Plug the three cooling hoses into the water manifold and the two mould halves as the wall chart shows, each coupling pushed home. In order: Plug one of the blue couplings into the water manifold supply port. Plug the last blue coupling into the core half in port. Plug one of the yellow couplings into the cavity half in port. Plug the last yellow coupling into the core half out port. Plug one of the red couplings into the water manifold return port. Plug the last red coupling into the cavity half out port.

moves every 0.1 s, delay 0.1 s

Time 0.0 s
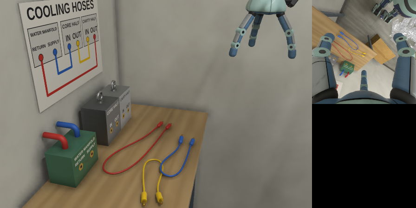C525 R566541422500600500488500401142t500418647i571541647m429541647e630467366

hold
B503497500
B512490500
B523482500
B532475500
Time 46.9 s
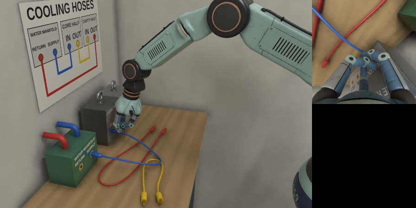C525 R468628465476597507407475526008t500524613i502504643m493504645e545520425

Rt500500501i500498500m506498497
Ri511504504m491505501
Rt500499502i512505502m491506500
Rt500499502i513505502m490507500
Ri514506503m492505500
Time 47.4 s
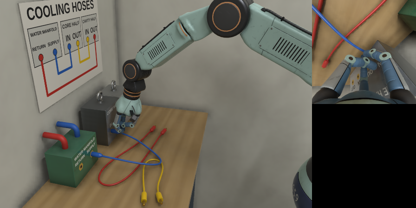C525 R468628465476597507407475526014t500523614i504505643m487507646e546519425

Rt500500498i511505503m495503501
Ri507504502
hold
hold
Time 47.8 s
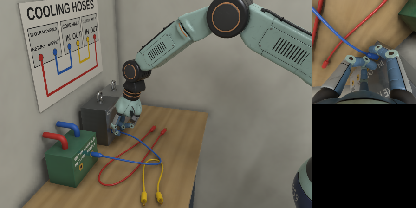C525 R468628465476597506407476526031t500523613i520512647m479512647e545520425

hold
Rt500500501
hold
Rt500500502
Rt500500502
R500499500
R500494499
R501488497500498500500
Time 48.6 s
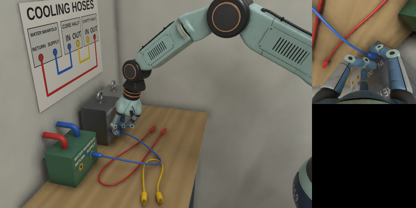C525 R468628465477597506407476526032t500523616i521512647m479512647e545520425

R503481491500493501500
R506477484500487501500
R510481473500479501500
R513489464500472502500
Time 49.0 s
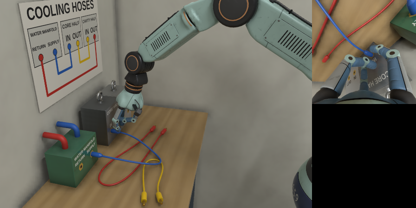C525 R471619457474597502404474508031t500523616i521512647m479512647e550510421

R514495459499468503500
R515498457499466503500
R514500457499466502500
R513500457498466502500
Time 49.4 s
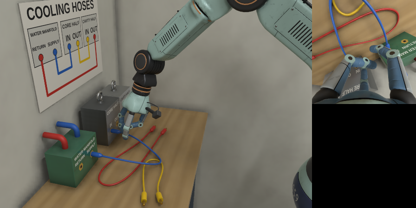C525 R477618439472595489412470462032t500523616i521512647m479512647e553502416

R513501456497465502500
R513500457497466502500
R513500457497466502500
R512501456497465502500
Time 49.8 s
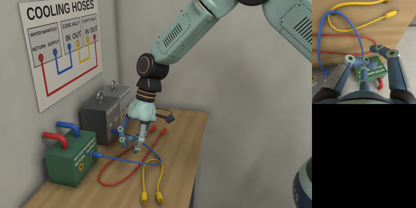C525 R483618420479594473443466426032t500523616i521512647m479512647e554500411

R511504455497465501500
R511507457497467501500
R510513460497470501500
R508518467498475500500
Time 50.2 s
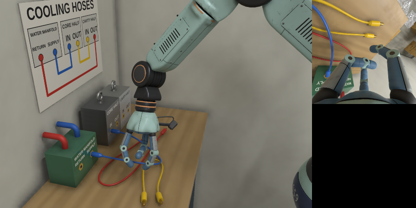C525 R488620403492592463481462410032t500523616i521512647m479512647e552500407

R505517478498484500500
R503514488499491500500
R502507496
R501502499
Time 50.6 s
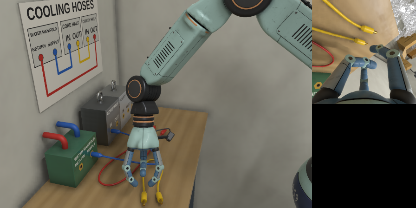C525 R490626394500592460501460408032t500523616i521512647m479512647e547505404

R500500500
hold
R500502501
R501508503
R501515504
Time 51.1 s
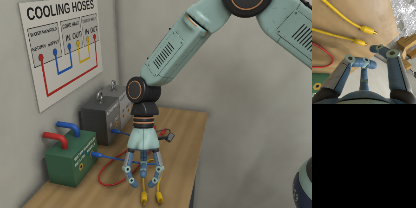C525 R491627395500592460501460408031t500523616i521512647m479512647e546506405

R501520504501501500500
R501522504
R501519502
R500515500
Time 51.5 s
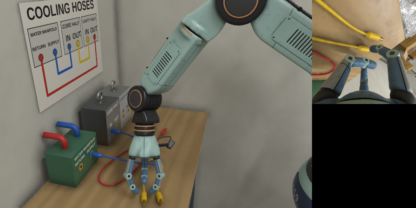C525 R491635396500592461500461408032t500523616i521512647m479512647e544510406

R500509500
R500505500
hold
hold
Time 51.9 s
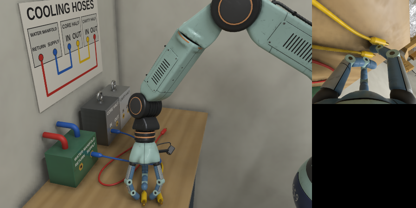C525 R491639396500592461500461408031t500523616i521512647m479512647e542513406

hold
Ri491494501m509494501
hold
Rm509495501
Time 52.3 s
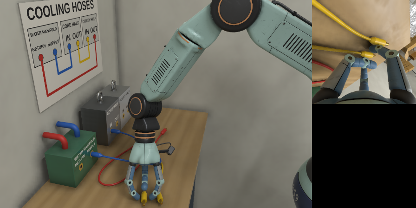C525 R491639396500592461500461408025t500523616i517510648m483510649e542513406

Ri492494500m510494499
Ri491493499m511493497
Ri490493498m511493497
hold
